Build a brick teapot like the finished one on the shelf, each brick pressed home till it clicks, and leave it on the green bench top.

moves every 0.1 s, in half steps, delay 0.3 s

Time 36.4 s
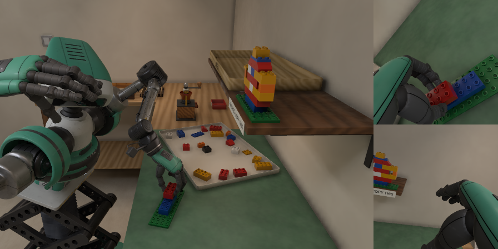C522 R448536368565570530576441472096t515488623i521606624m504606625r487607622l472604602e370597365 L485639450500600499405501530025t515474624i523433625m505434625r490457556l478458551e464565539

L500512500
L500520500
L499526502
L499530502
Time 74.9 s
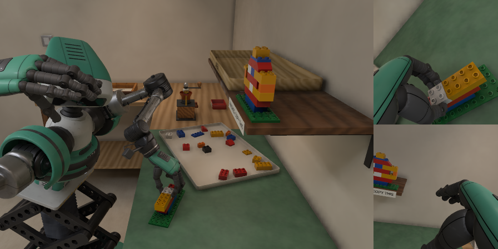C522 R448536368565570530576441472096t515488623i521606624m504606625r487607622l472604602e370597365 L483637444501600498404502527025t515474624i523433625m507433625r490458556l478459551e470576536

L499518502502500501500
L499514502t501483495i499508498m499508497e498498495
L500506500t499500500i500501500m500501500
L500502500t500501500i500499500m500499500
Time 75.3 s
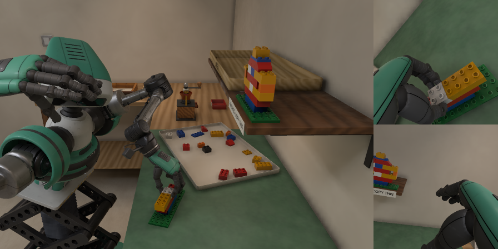C522 R448536368565570530576441472096t515488623i521606624m504606625r487607622l472604602e370597365 L483637445501600498404501527025t515474624i523433625m507433625r490458556l478459551e470576536

L499500502t500501500i500498500m500499500
L497482501t500501500i500498500m500498500
L497454501t500502500i500497500m500498500
L509444524500504500500t500506500i500494500m500494500r500501504l500501503
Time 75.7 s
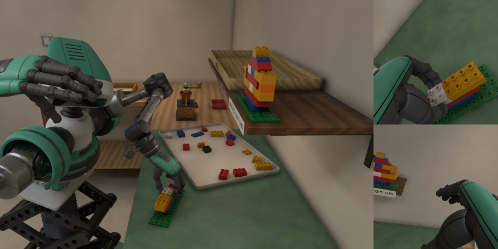C522 R448536368565570530576441472096t515488623i521606624m504606625r487607622l472604602e370597365 L484637444500600499404501527029t515476624i523432625m507432625r490458556l478459551e469576536

L527458565500516500500t500505500i500495500m500495500e501490584
L543480603500524500500t500503500i500498500m500497500r500501507l500501506e502504626
L551498624500530500500e498526650
L552510631502532501500t500499500m499500500r500500504l501501504e487542654
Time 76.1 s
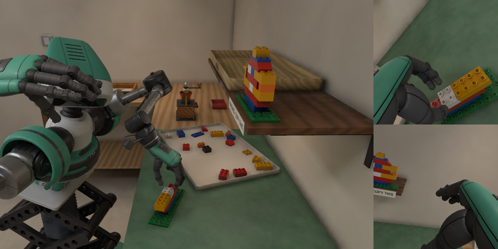C522 R448536367565570530576441472096t515488623i521606624m504606625r487607622l472604602e370597366 L484629447500600499404501530038t515480624i523427625m507427625r490459558l478460553e469574538

L552512631502532501500l501500502e472548650
L551512629502532501500r500500502e458552641
L552512631500532500500l500500501e446552625
L552512631500532500500
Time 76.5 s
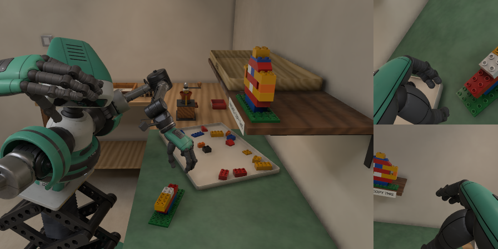C522 R448536368565570530576441472096t515488623i521606624m504606625r487607622l472604602e371597366 L494629472500600499413501549040t515481624i523426625m506426625r490459564l478461558e468578567

L554512632502532501500
L554510632502532501500
L554510632502532501500
L552510631502532501500e454528543
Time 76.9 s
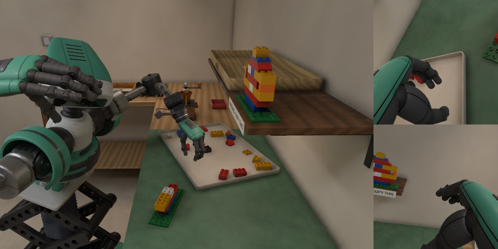C522 R448536368565570530576441472096t515488623i521606624m504606625r487607622l472604602e371597365 L504632499500600499426501567040t515480624i523426625m506426625r490459566l478461559e457588592

L553510630500534500500e465520528
L552510631501534498500e476514520
L552510631501534498500
L552508631503532499500
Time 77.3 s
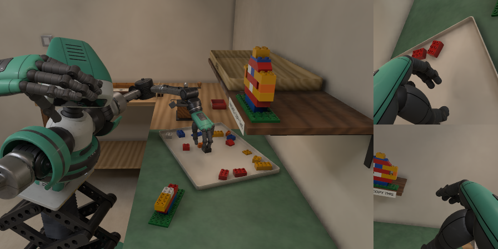C522 R448536368565570530576441472096t515488623i521606624m504606625r487607622l472604602e371597365 L514634526499600499442500582040t515480624i523426625m506426625r490459566l478461559e446597605

L553508630502532501500
L552508627502532501500
L551508624503532499500
L544508610503528499500e549490459
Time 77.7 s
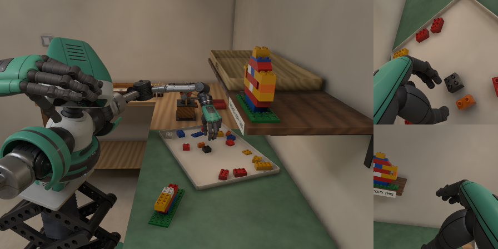C522 R448536368565570530576441472096t515488623i521606624m504606625r487607622l472604602e371597365 L525635552500600499462501593040t515480624i523426625m506426625r490459566l478461559e443600608

L537508587503522499500
L524506557503516499500
L510506526
hold
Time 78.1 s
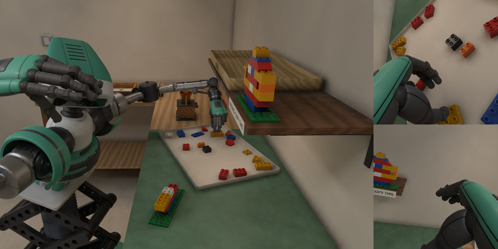C522 R448536368565570530576441472096t515488623i521606624m504606625r487607622l472604602e371597365 L534637576499600499482501598040t515480624i523426625m506426625r490459566l478461559e451600602

hold
hold
L501520503500502500500t500497500i500503500m500503500
L501540503500504500500t500495500i500505500m500505500
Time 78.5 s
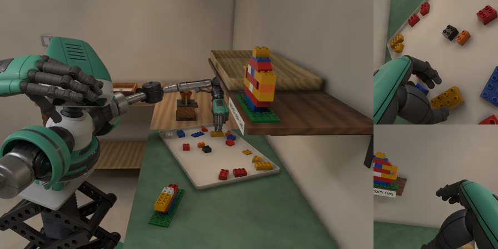C522 R448536368565570530576441472096t515488623i521606624m504606625r487607622l472604602e370597365 L536638582500600500487500599040t515480624i523426625m506426625r490459566l478461559e456599597

L501546503t500495500
L500532500t500495500i500505500m500505500
L498516499t500496500i500505500m500505500
L498506499t500500499i500501500m501500500
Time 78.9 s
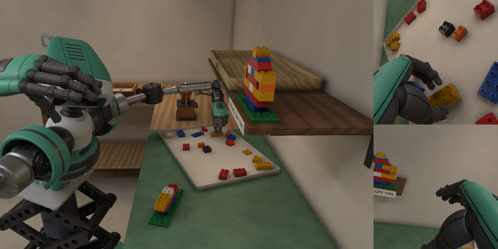C522 R448536368565570530576441472096t515488623i521606624m504606625r487607622l472604602e370597365 L536643582500600500489500599033t515477624i523429625m506429625r490459566l478461559e456601597

Lt501487497i499505499m500505498r500500499l501500499
L499498502t503473491i499511496m500511495r500500497l501500497
L500474500t504465486i498516494m499516493
L498450495t504467487i498517495r500500497
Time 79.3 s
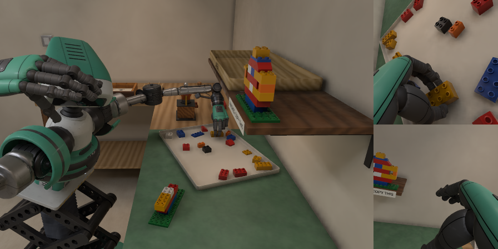C522 R448536368565570530576441472096t515488623i521606624m504606625r487607622l472604602e370597365 L536646582500600500489500599029t515476625i524432626m506432626r490459566l478461559e456602597

L486446463500492500500t504467487m499517493r500500497l501499497
L471458428500480500500i498518494e452486542
L458472400500472500500i498518494r500500497
L452482384498468499500r500499497l500500498
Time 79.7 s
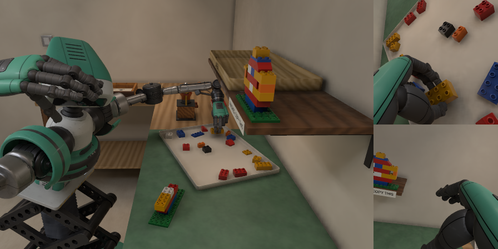C522 R448536368565570530576441472096t515488623i521606624m504606625r487607622l472604602e370597365 L536642582500600500489500599025t515473624i523432625m506432625r490460563l479461557e456601597

L449490376498466499500
L449492376498466499500
L449492376498466499500r500499498l500499498
L449492376498466499500e497488503
